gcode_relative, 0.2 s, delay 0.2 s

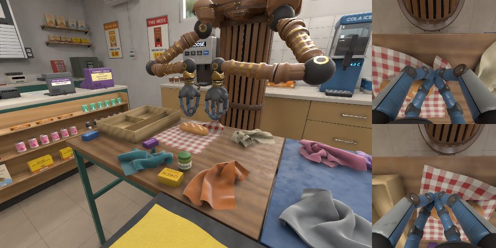R 407 -152 78, 0 0 -100, 71 71 0, 2, tips 0 -11 180, 11 0 181, 0 11 181, -11 0 181. L 403 26 78, 0 0 -100, -71 71 0, 5, tips 0 13 175, 10 0 173, 0 -11 174, -9 1 173. Base. Camera 1256 401 391, -77 -53 -36, -56 83 -2

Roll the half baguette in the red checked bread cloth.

T1 G91 G1 X-2.2 Y0.4 Z-2.9 A0.0 B0.1 C-0.4 S11.1
T1 M100 (thumb) 0.0 -6.1 0.5
T1 M100 (index) 7.0 -0.5 0.9
T1 M100 (middle) 0.0 7.4 0.5
T1 M100 (ring) -7.3 -0.1 1.1
T2 G91 G1 X0.0 Y0.0 Z0.0 A0.0 B0.0 C0.0 S0.0
